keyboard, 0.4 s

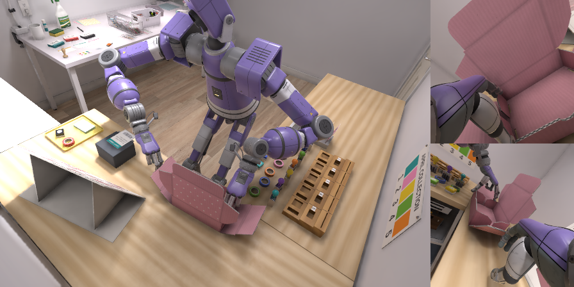R -172 776 673, 14 97 -21, 51 -25 -82, 43, tips 15 18 124, 24 76 125, 6 76 125, -10 40 66. L 126 771 506, -6 99 -13, 43 14 89, 96, tips 14 18 120, 24 -106 124, 6 -107 125, -10 -40 66. Base. Camera 838, 6 69 72, 100 -9 0

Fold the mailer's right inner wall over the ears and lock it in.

R> d36 r28 s30 k6 q14 l5 L> x1 thumb 0 -1 0
